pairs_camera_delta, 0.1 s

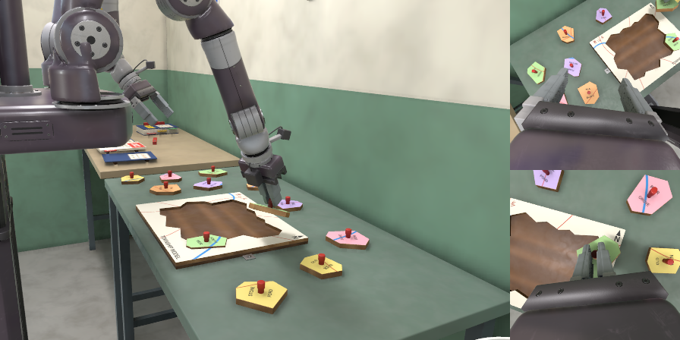R 42 67 1036, 26 76 60, 79 18 -58, 13. L -293 -166 1340, 66 75 9, -29 36 -89, 94. Base. Camera 431, 2 -97 -25

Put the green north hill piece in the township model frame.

R: position x=-15 y=-2 z=+22 rotation rx=+4.6 ry=-6.4 rz=-4.8 grip=-13 | L: position x=+0 y=+0 z=+0 rotation rx=+0.1 ry=+0.0 rz=-0.1 | base forward=+0 left=+0 turn_left=+0.0
